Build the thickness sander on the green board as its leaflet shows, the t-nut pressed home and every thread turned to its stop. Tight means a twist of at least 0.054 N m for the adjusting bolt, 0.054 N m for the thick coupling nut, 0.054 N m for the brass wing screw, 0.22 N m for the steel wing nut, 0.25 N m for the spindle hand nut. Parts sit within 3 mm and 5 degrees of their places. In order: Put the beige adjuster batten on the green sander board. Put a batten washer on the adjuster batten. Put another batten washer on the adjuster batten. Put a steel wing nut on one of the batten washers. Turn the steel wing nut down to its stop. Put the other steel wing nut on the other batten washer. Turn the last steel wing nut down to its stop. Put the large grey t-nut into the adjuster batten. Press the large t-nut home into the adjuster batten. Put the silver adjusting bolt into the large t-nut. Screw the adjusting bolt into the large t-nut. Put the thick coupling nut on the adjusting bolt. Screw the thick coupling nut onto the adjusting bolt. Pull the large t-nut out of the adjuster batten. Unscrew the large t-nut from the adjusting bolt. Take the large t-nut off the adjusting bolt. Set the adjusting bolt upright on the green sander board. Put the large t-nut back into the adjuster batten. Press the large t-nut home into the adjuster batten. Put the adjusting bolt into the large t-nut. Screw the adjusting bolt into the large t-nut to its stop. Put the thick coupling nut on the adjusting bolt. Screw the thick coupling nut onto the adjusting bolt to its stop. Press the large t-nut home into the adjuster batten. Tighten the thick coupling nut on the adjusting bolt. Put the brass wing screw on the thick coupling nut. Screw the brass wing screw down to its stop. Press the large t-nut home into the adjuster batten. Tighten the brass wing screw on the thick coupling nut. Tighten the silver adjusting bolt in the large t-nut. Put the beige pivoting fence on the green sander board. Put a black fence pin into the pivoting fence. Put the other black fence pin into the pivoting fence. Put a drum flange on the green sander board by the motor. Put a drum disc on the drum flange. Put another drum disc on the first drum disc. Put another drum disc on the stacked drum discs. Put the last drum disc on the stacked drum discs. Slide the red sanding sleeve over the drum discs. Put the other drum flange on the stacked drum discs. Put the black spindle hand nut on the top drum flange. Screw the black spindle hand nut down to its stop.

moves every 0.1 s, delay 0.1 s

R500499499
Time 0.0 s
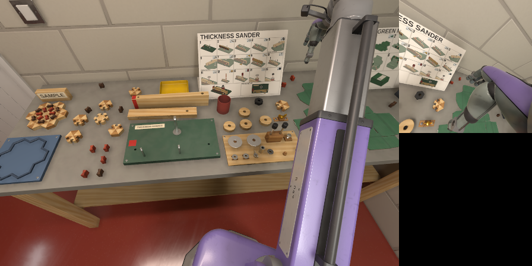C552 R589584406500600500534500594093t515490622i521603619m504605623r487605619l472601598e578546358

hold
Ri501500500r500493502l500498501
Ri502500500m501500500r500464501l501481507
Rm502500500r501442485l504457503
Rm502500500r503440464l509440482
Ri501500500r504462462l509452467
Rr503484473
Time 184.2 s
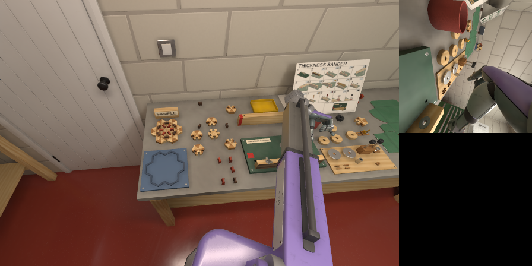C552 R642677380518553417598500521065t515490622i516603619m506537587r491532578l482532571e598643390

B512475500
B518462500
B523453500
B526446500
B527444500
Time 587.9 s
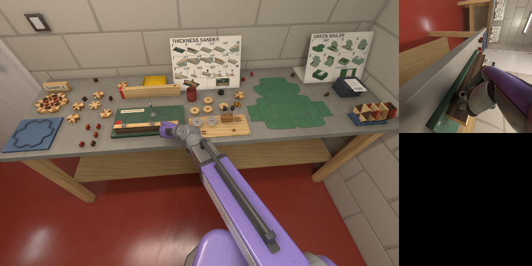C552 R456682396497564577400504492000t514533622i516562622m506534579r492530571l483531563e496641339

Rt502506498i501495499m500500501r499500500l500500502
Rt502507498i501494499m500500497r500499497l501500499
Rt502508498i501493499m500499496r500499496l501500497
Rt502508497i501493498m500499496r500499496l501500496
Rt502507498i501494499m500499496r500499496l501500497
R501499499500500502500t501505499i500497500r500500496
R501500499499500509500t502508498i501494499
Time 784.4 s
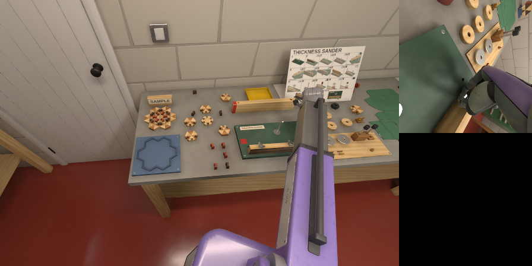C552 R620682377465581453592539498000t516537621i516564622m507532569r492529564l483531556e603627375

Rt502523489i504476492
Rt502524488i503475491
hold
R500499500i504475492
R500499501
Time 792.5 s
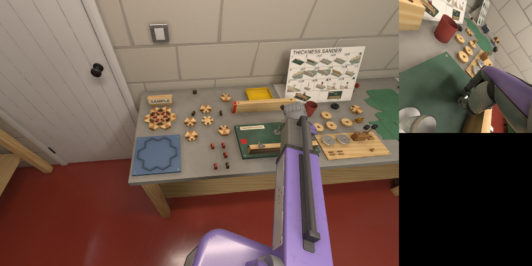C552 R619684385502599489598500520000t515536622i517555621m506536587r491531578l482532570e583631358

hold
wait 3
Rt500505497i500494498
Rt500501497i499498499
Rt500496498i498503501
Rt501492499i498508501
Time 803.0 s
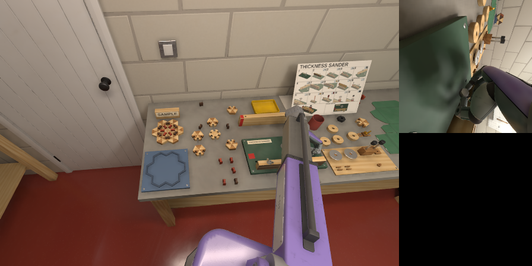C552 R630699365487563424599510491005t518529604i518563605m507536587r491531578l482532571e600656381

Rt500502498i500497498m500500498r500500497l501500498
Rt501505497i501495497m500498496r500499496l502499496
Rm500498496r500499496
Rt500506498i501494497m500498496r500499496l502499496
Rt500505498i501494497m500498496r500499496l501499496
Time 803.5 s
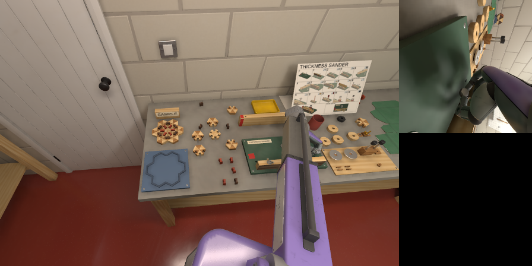C552 R630699365487563424599510491002t518531604i519561604m507535584r492530575l483531567e600656381

Rm500498496r500499496l501499496
Rm500499496r500499496l501499496
Rm500499496r500499496l501500496
Rm500499496r500499496
Rm500499496r500499496
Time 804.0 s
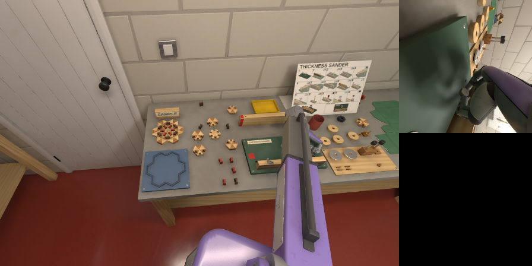C552 R630699365487563424599510490000t518532604i518562605m507532576r492529569l484530559e600656381

Ri501493497m500499496r500500496l500501498
hold
Rm500500497r500500497
Rm500501498r500500497
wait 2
R501498499
R501497499
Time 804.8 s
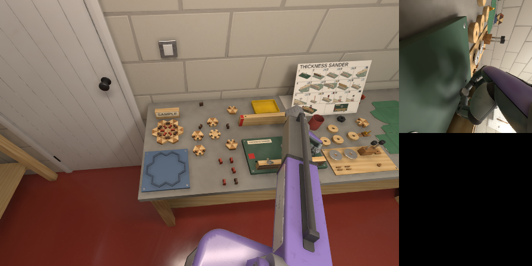C552 R630699365487563424599510491000t518532604i518562605m507532571r492529565l483531557e600656381

R500495499
R500494499499500500500
R501495499497498501500
R502497499494496503500
R503498499491494504500
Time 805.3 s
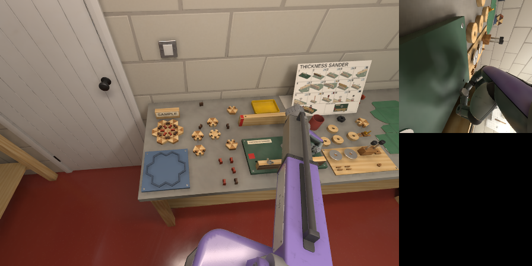C552 R630697365487561422599510492000t518532605i518562605m507532571r492529565l483531557e600655381

R503499499489493504500
R503499499487492504500
R503500499487492505500
R504500499486492506500
R504499499486492505500
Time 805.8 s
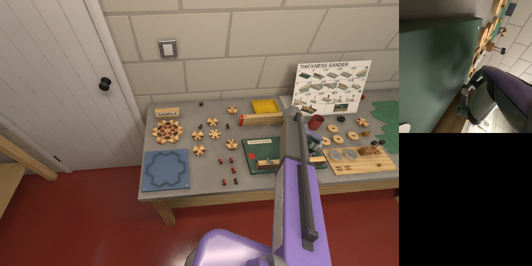C552 R632697364494543410598518502000t518532605i518562605m507532571r492529565l483531557e600659385

R503499499488492504500
R502500499491494504500
R502500498
R501499498498499501500
hold
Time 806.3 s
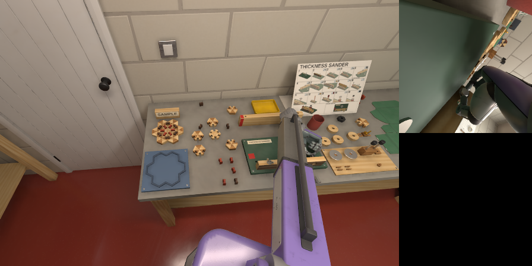C552 R634696364500528404597525508000t518532605i518562605m507532571r492529565l483531557e599665387

hold
hold
R498498498499499500500
R495497497497499500500
R493496497496498499500
R494496497496498499500
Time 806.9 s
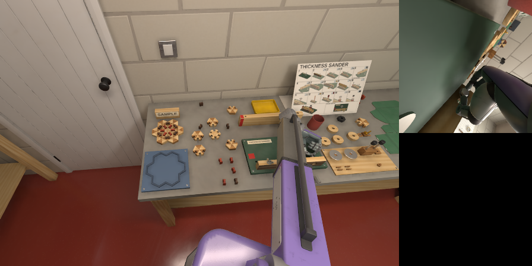C552 R633696364501526403596525508000t518532605i518562605m507532571r492529565l483531557e598665386

R496497496
R498499496t500505496i501494497m500501499r500500498
R500499495
R501499494
R501499493
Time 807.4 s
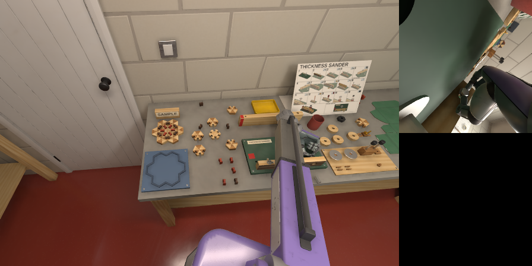C552 R631695362503522403597525509000t518532605i518562605m507533570r492528565l483531557e595666385

R500500494
hold
R500499498
hold
hold
hold
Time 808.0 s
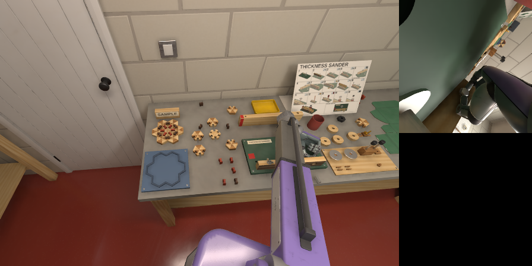C552 R631695360503522403597525509000t518532604i518562605m507533570r492528564l483531557e595666383

R501500499
hold
R501500498
R500499497
R500499497
R500499496
R501499495
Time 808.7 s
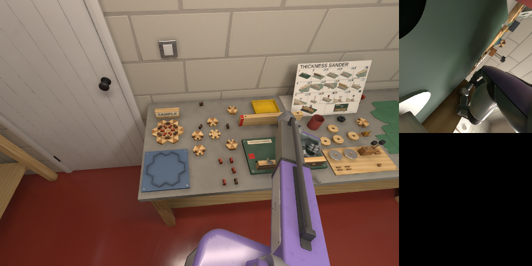C552 R631695360504522403597525509000t518532604i518562605m507533570r492528564l483531557e595666383

hold
hold
hold
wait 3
R500499498
R500499500500501501500
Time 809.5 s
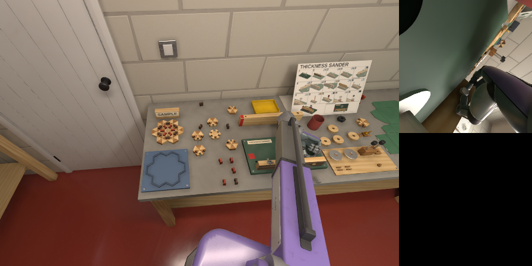C552 R631695360504522403597525509000t519532604i518562604m507533570r492528564l483531557e595666382

R500499500499500506500
R501500500499500511500
R501499500500500509500
hold
R500499499
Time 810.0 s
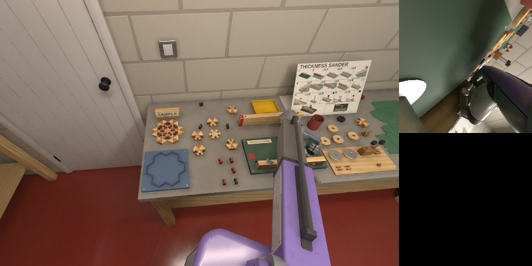C552 R631695360501521402593535509000t518532604i518562605m507533570r492528564l483531557e597664384

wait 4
R500499498
hold
R500499497
R500499497
hold
hold
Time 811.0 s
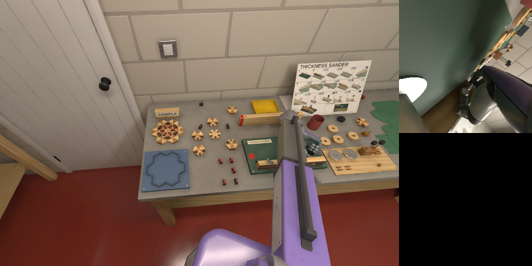C552 R631695360501522402593535509000t518532604i518562605m507533570r492528564l483531557e597664383

hold
R500499497
hold
hold
R500499498
R500499499
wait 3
R500499498t498504496i501493498
R500499497
R500499496
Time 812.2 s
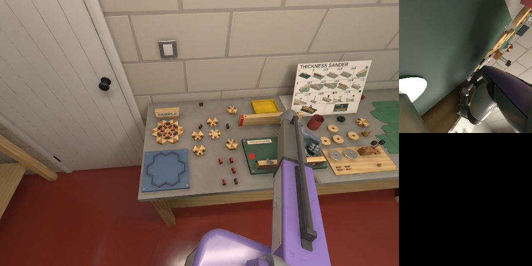C552 R631695360501522402593535509000t518532604i518562605m507533570r492528564l483531557e597664383

hold
hold
hold
hold
hold
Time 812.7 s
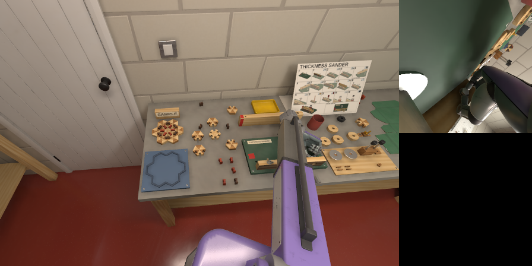C552 R631695359501522402593535509000t517533604i518563606m507533570r492528564l483531557e597664382

hold
hold
hold
hold
R501499498
R501499497
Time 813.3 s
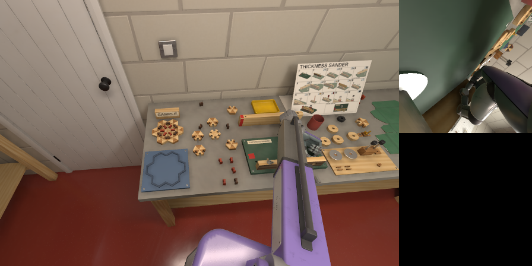C552 R631695359501522402593535509000t517532604i518563606m507533570r492528564l483531557e597664382

hold
R500500497
hold
R501499497
hold
